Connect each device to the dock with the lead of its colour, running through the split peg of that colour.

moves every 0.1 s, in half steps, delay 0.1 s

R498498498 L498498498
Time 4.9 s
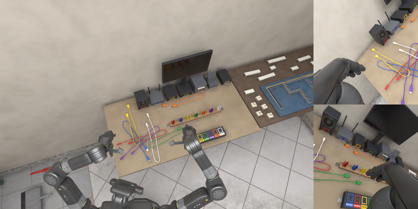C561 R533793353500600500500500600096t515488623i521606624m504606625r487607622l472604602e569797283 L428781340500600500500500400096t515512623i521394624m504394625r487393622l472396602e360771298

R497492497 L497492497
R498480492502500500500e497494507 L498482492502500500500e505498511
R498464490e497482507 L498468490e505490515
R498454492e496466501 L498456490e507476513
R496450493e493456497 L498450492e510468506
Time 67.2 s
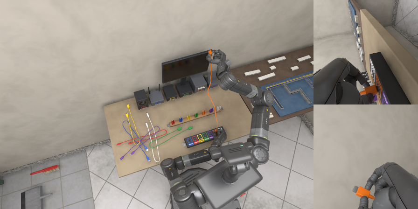C561 R568723455430515570571505570005t518532607i518560609m506545563r490543555l478542550e645763400 L595849384478552582405507470003t514465624i516441625m507455563r490457556l478458551e508837319

R498498500
hold
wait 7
L497512497494498499500
L499510496491498496500t511462479
L499508496493498495500
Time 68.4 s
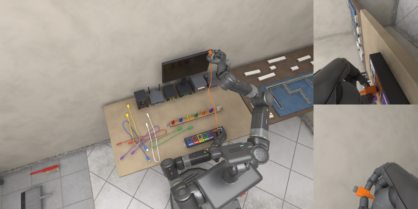C561 R568723455430515570571505570005t518532607i518560609m506545563r490543555l478542550e645763400 L595849384478553582405507470003t514465624i516441625m507455563r490457556l478458551e509837319

hold
L498508498
L495508505
L495508507
L497508505
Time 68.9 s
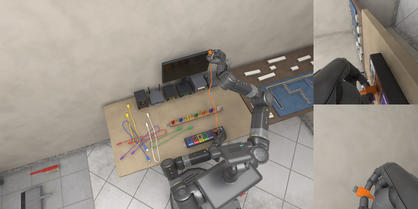C561 R568723455430515570571505570005t518532607i518560609m506545563r490543555l478542550e644763400 L595849384478555580405508469003t515465624i516441625m507455563r490457556l478458551e509838319

L500508498
L502508491
L502508489
L502508491
L500506498
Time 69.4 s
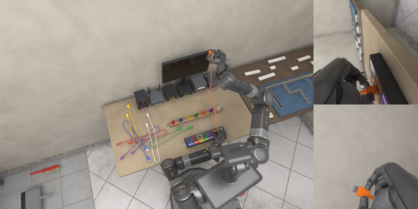C561 R568723455430515570571505570005t518532607i518560609m506545563r490543555l478542550e645763400 L595849384478555580405508469003t515465624i516441625m507455563r490457556l478458551e509838319

L497506505
L495508507
L497508505
L500508498
L502508491
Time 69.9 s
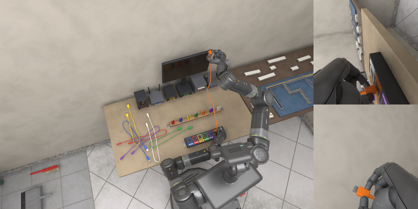C561 R568723455430515570571505570005t518532607i518560609m506545563r490543555l478542550e645763400 L595849385478555580405508469003t515465624i516441625m507455563r490457556l478458551e509837319

L502508489
L502506491
L500506498
L497508505
L495508507
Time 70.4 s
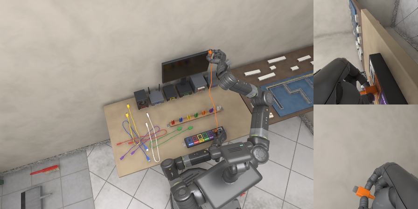C561 R568724455430515570571505570005t518532607i518560609m506545563r490543555l478542550e645763400 L595849384478555580405508469003t515466624i516441625m507455563r490457556l478458551e509838318

hold
L498508502
L500508498
L499508496
hold
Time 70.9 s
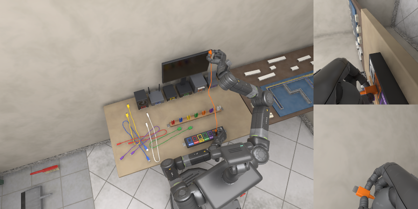C561 R568723455430515570571505570005t518532607i518560609m506545563r490543555l478542550e645763400 L595849385478555580405508469003t515465624i516441625m507455563r490457556l478458551e509838319

Lt511462480
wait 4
Ri501492496
Le494486511
Le486470528
Le483460536
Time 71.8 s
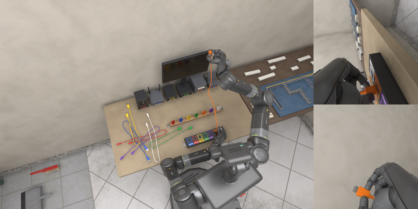C561 R568723455430515570571505570005t518532607i518560609m506545563r490543555l478542550e645763400 L595849384478555580405508469003t515466624i516441625m507455563r490457556l478458551e508837320

Le487460534
hold
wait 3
Lt510464482i508537479
L500504498t505481493i503519492
L500502498t500501500i500500501e503510493
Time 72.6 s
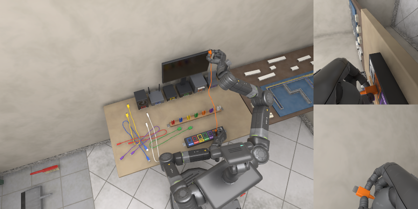C561 R568724455430515570571505570005t518532607i518560609m506545563r490543555l478542550e645763400 L595849385478555580405508469003t515466624i516441625m507455563r490457556l478458551e506829326

Li500499500
L497498497t501501500i500498500
L498476498t501501500i500498499
L497450503502500500500t501502499i500498499
L494422518511500504500t500506500i500494499m500500502r500501504l500501501
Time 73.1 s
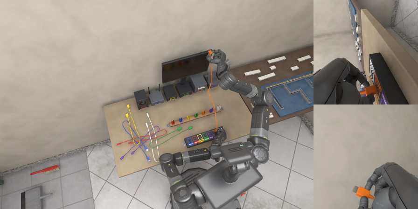C561 R568724455430515570571505570005t518532607i518560609m506545563r490543555l478542550e645763400 L595848384478556580405507469007t515468624i515437626m507455563r490457556l478458551e506830326

L487406536521500510500i500495500m500501507l501502505
L483400551528498514500m500501505r500503504l500502504
L478402560532498517500m500500506r500501505l501502504e496442538
L477406562536498517500m500500502r500501505l500501504e491440535
L478410560534498517500m500500502
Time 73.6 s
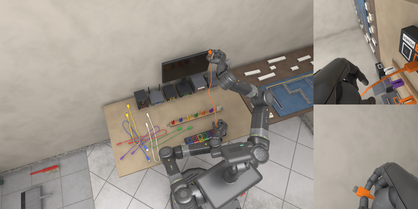C561 R568724455430515570571505570005t518532607i518560609m506545563r490543555l478542550e644762400 L591824396473537589405504469015t515474624i515432625m507456568r490460561l478461555e505819334

L482426549528498514500m500500502l500500503
L487446536521498510500r500500501
L492470518513500505500m500500502r500500501
Lm500500502
hold
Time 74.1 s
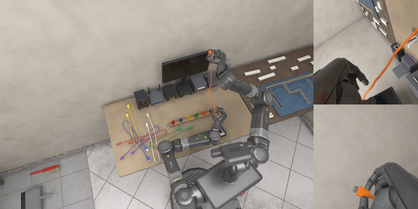C561 R568724455430515570571505570005t518532607i518560609m506545563r490543555l478542550e644763400 L587807408469514594405501469015t515474624i516432625m507456572r490460565l478461559e504809339

Lm500500502
hold
hold
hold
L499500496
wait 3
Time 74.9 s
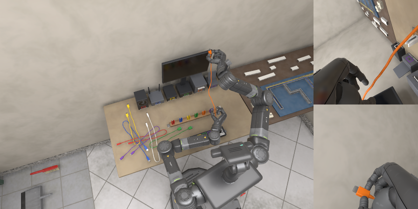C561 R568724455430515570571505570005t518532607i518560609m506545563r490543555l478542550e644763400 L587807408469513594405501469015t515474624i516432625m507456574r490460566l478461560e504809339

L501496496t500496500i500504500
L501494494
Li500504500
Lt500497500i500504500
L500498498t500497500i500504500
Lt500497500i500505500
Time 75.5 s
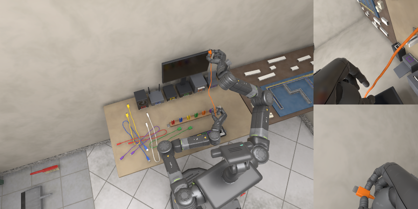C561 R568724455430515570571505570005t518532607i518560609m506545563r490543555l478542550e644763400 L587807407469513594405501469008t515470624i516437625m507456574r490460566l478461560e504809339

Lt499497500i500505500
Lt500497500i501505500
Lt500497500i501505500
Lt500496500i501505500
Li500505500
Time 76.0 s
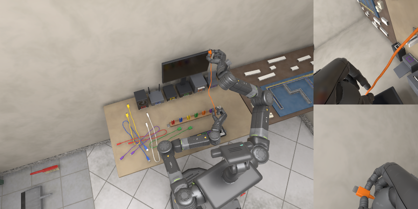C561 R568724455430515570571505570005t518532607i518560609m506545563r490543555l478542550e644763400 L587807408469513594405501469000t515465624i516445626m507456574r490460566l478461560e504809339

Lt500496500
Lt500496500i501506499
Lt500495500i501506498
Lt500494500
Lt500494500
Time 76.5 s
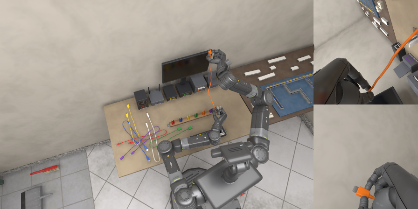C561 R568724455430515570571505570005t518532607i518560609m506545563r490543555l478542550e644763400 L587807408469513594405501469000t515462625i517448626m507456574r490460566l478461560e504809339

Lt500494498
R497504497 L498506498493500497500t501488495i502513495m500500497r500500498l501499498
R498520498498500498500 L495518503482500494500t502482492i504520492r500500497
R497538503497502497500 L490536510469500490500t502481492i504520492m500500497l501499497
R495552505497504495500 L485550518456502487500m500500497r500500497e487472507
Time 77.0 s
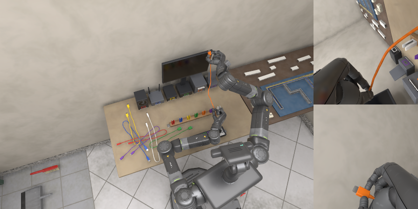C561 R568727456430516570571505570005t518532607i518560609m506545563r490543555l478542550e645764400 L587810408470522593405501469000t516461625i517449625m507456572r490460564l479460558e504809339

R495560507495506495500 L484558520449502483500m500500497r500500497l500500498e482454512
R495562507495506495500 L482558520447500481500m500500497r500500497l500500498e481442514
R495564505494504493500 L482562520445500483500m500500497r500500497l500500498e488456511
R495564505494504493500 L480562523445500483500m500500497l500499498e498472509
R495564505494506493500 L482564522445502481500m500500497r500499497l500499498e508488507
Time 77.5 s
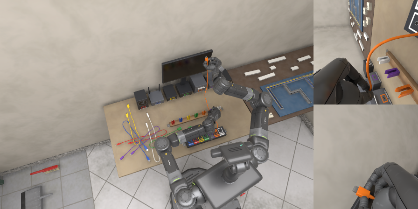C561 R567744458434523572575504566005t518532607i518560609m506545563r490543555l478542550e646770401 L583828414476566572405500469000t516461625i517450625m507456567r490460560l479460554e500799341

R493564508495506495500 L482562522445502481500m500500497l500499498
R495560505495504495500 L485558518455502483500t501480492l500499498
R496558501 L492558510469500488500m500499498r499499499
R500554498 L498556502482500494500
R499552496e509520496 L500554498r500499499
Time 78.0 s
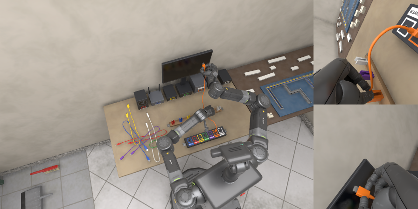C561 R566761460438528573577504564005t518532607i518560609m506545563r490543555l478542550e646776401 L580846418487590541405500469000t516461625i517450625m507455563r490459557l478458552e503799342

R498560500493502495500e508516498 L499544496r500499499l500500499
R495572505483506487500e490514502 L499526496
R494590511475510479500e475516506 L499510496r500499499
R497600515467512472500i502491495e469514507
R512610516463514471500t500505498i502492495e475516506
